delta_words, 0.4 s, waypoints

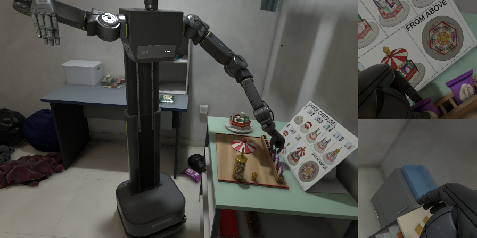R -367 120 732, 0 100 0, 45 0 -89, 81, tips 13 -10 103, 18 89 104, 3 90 105, -11 90 102, -24 88 86. L 505 644 951, -7 98 -21, -99 -5 13, 3, tips 12 -28 105, 13 -51 105, 6 -37 62, -8 -34 55, -18 -33 50. Base. Camera 720, 2 45 89, 100 -5 0

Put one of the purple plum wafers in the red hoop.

R right 0 L right 1 up 10 close 3t500496499i500503499m500500498r500500499l500500500 B500500500
